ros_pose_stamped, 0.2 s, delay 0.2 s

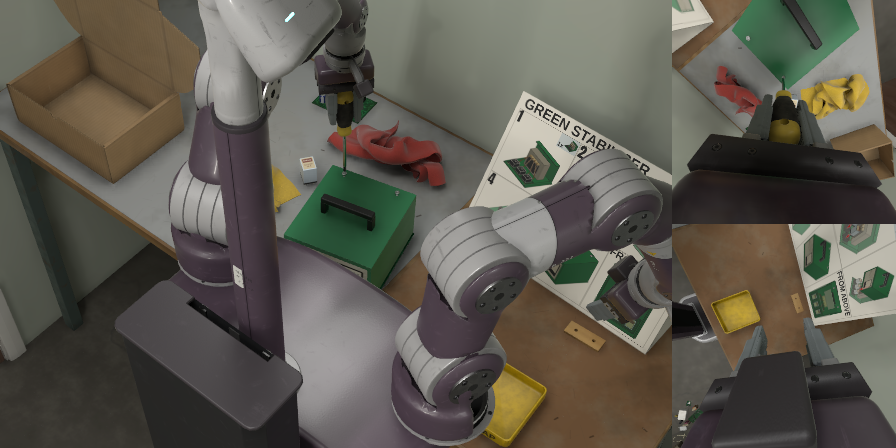R 428 -250 1099, 27 42 -87, 96 -19 21, 54. L 490 315 1097, 1 0 -100, -76 65 -1, 33. Base. Camera -528 -502 2313, 50 41 -76, 63 -77 0
right_pose: {position: {x: 0.4281, y: -0.2502, z: 1.0995}, orientation: {x: -0.729, y: -0.633, z: -0.248, w: 0.073}}
right_gripper: {position: 0.0541}
left_pose: {position: {x: 0.4900, y: 0.3150, z: 1.0975}, orientation: {x: -0.418, y: 0.908, z: -0.001, w: 0.007}}
left_gripper: {position: 0.0330}
base: {forward: 0.0000, left: 0.0000, turn_left: 0.000}

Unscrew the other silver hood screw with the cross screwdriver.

right_pose: {position: {x: 0.4282, y: -0.2502, z: 1.0994}, orientation: {x: -0.729, y: -0.633, z: -0.248, w: 0.074}}
left_pose: {position: {x: 0.4901, y: 0.3189, z: 1.0984}, orientation: {x: 0.043, y: 0.999, z: 0.001, w: 0.005}}
left_gripper: {position: 0.0000}
base: {forward: 0.0000, left: -0.0001, turn_left: 0.000}
